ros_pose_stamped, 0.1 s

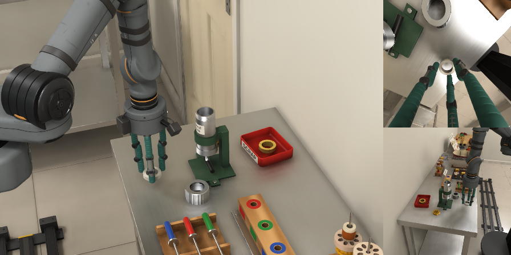R 427 124 41, 0 0 -100, -20 -98 0, 44. Camera 230 -1125 1031, 20 80 -57, 96 -27 -5
pose: {position: {x: 0.4266, y: 0.1242, z: 0.0411}, orientation: {x: 0.995, y: -0.102, z: -0.001, w: 0.001}}
gripper: {position: 0.0442}

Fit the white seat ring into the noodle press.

pose: {position: {x: 0.4266, y: 0.1242, z: 0.0871}, orientation: {x: 0.995, y: -0.102, z: -0.001, w: 0.001}}
gripper: {position: 0.0363}
